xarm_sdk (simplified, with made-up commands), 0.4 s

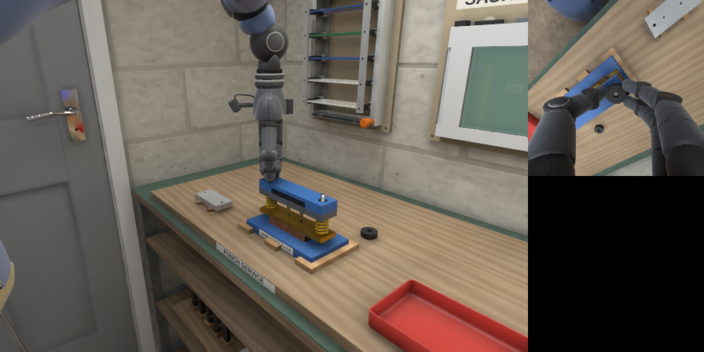R 694 146 923, -1 0 -100, 37 93 -1, 25, tips 0 -26 177, 15 20 179, -15 23 178. Camera 450 -556 1170, 29 90 -34, 95 -32 -2
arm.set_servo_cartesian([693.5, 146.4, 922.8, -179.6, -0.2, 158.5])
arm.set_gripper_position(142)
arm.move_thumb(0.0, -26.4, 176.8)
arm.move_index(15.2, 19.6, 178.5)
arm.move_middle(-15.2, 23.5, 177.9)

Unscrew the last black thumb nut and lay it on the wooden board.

arm.set_servo_cartesian([694.8, 145.4, 923.8, -179.9, -0.3, 204.8])
arm.set_gripper_position(54)
arm.move_thumb(0.0, -15.0, 172.8)
arm.move_index(15.2, 11.6, 175.1)
arm.move_middle(-15.2, 16.3, 175.4)
